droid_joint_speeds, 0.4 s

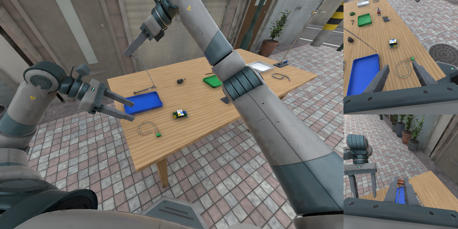R joints 88 -11 -45 65 -89 84 -26, 593 301 312, -14 77 -62, 98 17 0, 19. L joints 23 62 6 139 -78 84 -7, 436 264 134, 32 -64 -70, -90 -44 0, 76. Torso joints 602. Camera 133 20 478, 67 14 -72, 21 -98 0

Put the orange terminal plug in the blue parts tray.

[0.22, -0.28, -0.25, -0.48, 0.13, -0.31, -0.07, 1.00, 0.02, 0.01, -0.02, 0.01, -0.01, 0.00, 0.02, 0.40, 0.002]
